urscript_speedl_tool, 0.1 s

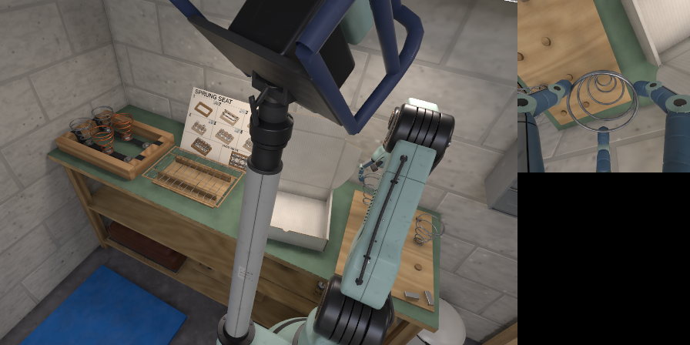R 474 719 780, 2 100 0, -23 0 97, 87, tips 0 -54 146, 44 25 147, -43 25 147. Base. Camera 1715, 5 67 74, 100 -7 0

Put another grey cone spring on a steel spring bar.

speedl(in_tool([0.232, -0.021, 0.001, -0.01, 0.02, -0.25]), a=5)
rq_move(125)
set_thumb([0.000, 0.000, 0.000])
set_index([0.000, 0.000, 0.000])
set_middle([0.000, 0.000, 0.000])
set_base([0.000, 0.000, 0.00])
